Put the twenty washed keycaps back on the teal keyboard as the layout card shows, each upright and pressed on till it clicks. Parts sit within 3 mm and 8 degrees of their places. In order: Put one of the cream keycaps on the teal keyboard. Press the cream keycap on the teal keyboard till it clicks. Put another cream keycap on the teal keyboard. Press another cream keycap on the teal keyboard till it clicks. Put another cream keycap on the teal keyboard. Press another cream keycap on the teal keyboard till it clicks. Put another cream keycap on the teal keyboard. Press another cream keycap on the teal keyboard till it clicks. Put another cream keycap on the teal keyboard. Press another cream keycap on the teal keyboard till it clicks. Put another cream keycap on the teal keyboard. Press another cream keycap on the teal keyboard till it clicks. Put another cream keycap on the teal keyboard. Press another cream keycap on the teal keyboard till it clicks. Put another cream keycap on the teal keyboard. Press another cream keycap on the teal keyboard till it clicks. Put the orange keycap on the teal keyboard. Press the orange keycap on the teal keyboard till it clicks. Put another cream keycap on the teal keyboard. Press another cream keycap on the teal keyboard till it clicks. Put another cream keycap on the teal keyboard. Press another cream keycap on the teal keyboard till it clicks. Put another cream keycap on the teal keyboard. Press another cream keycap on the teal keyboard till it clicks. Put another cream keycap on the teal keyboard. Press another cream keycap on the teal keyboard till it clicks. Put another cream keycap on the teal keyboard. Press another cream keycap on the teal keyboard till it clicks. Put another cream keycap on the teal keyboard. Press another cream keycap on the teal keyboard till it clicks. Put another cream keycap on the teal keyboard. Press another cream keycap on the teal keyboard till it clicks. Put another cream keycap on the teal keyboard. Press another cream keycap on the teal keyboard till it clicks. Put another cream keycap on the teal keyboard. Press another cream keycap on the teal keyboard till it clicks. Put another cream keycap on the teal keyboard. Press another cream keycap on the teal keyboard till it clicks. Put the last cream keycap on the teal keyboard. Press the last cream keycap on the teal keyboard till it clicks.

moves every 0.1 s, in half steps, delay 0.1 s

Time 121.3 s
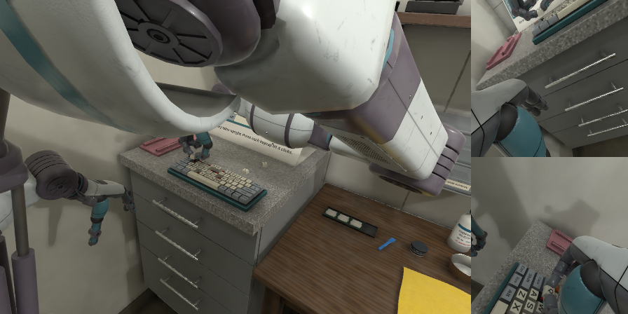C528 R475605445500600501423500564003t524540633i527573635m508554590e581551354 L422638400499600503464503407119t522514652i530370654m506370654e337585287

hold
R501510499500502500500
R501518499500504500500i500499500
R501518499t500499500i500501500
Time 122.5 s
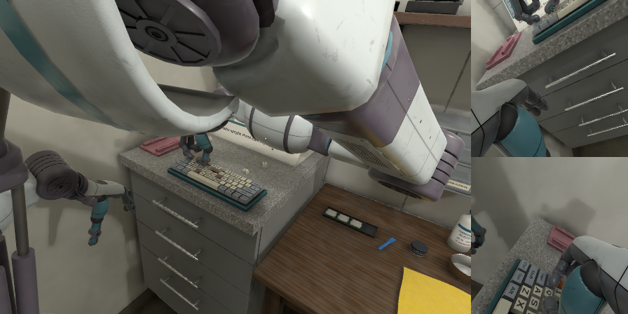C528 R475608445500600501424500565010t524535633i526577634m508554590e581553353 L422638400499600503464503407119t522514652i530370654m506370654e337585287

R508494494494500495500t501500500
R515488489491500489500t500503500i500502501m500500503
R516490488489500485500t500501500i500499500m500500502
R516496488488500486500m500501500
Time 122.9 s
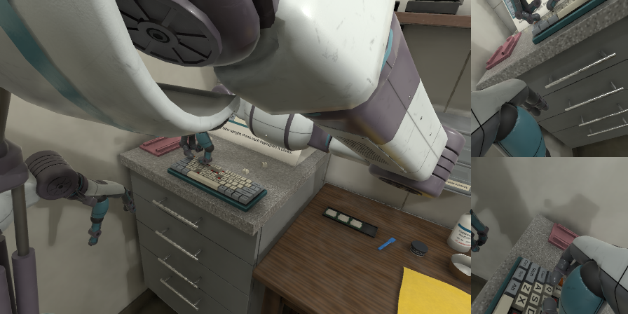C528 R477607443506600496424507565011t525536633i526580636m508554592e581550356 L422638400499600503464503407119t522514652i530370654m506370654e337585287

R510504492t500501500m500501501
R506512497497500497500m500501500
R501516499
R501518499m500500498
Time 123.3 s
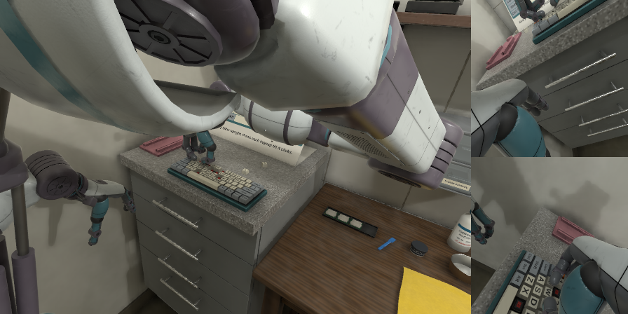C528 R479607441510599492425513565010t524536633i526578634m508555592e581549356 L422638400499600503464503407119t522514652i530370654m506370654e337585287

R501518499i500500501
hold
hold
hold
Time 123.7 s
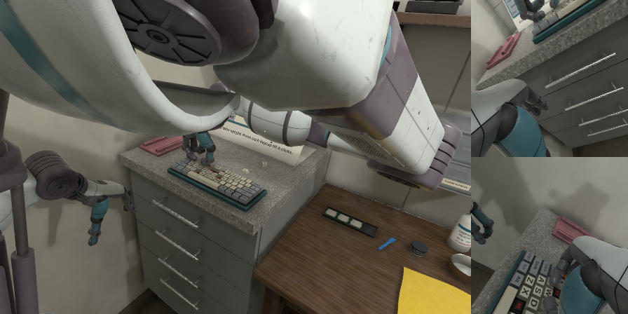C528 R479608442510599493425512565008t525537633i527577633m508555590e581549356 L422638400499600503464502407119t522514652i530370654m506370654e337585287

R504496496t500501500m500500502
R508478497500496497500
R518468501501478499500i500502502m500500502
R531468501501458501500i500501501e523452505
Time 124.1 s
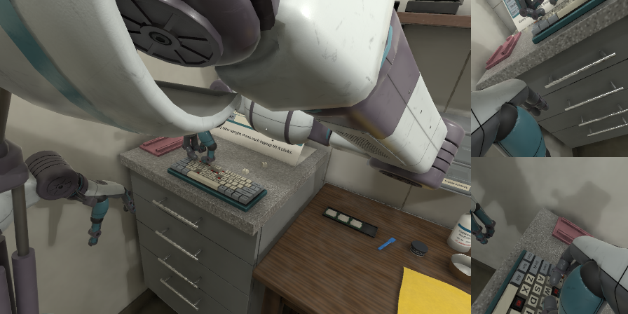C528 R481604441511599494421513559009t525538633i526579635m508555592e583547357 L422638400499600503464503407119t522514652i530370654m506370654e337585287

R544484502500444506500e527446506
R552496502500434506500e520458505
R557502503499428507500
R558498504499426507500i500500499
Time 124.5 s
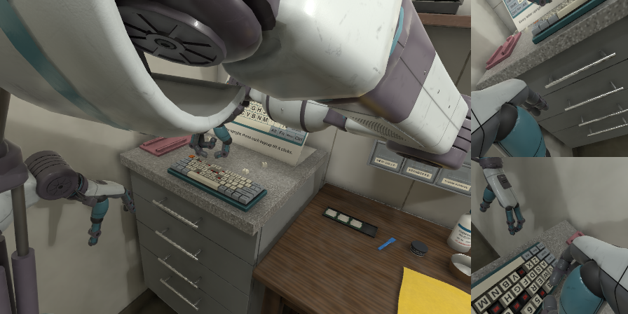C528 R492602441510600500402510516009t525538633i526579636m508555593e587538357 L422638400499600503464503407119t522514652i530370654m506370654e337585287

R560500506498424509500
R564502504496418507500
R567502504496412507500
R563506505495418506500e473484548
